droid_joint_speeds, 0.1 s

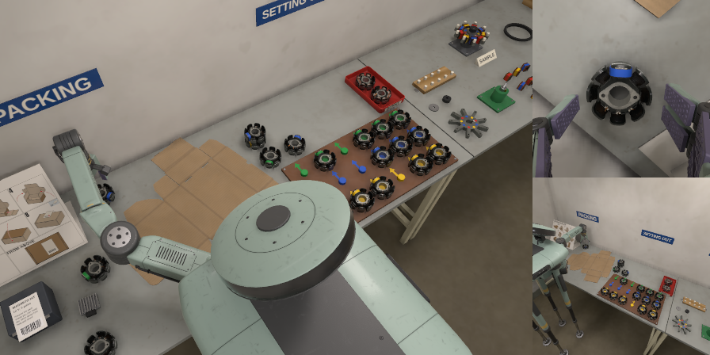R joints -48 97 85 53 87 98 128, 846 246 57, -1 -1 -100, -73 68 0, 93. Torso joints 565. Base. Camera -119 190 1225, 48 -31 -82, -55 -83 0

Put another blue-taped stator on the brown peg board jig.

[0.00, 0.00, 0.00, 0.00, 0.00, 0.00, 0.00, 0.23, 0.000, 0.000, 0.000, 0.00]
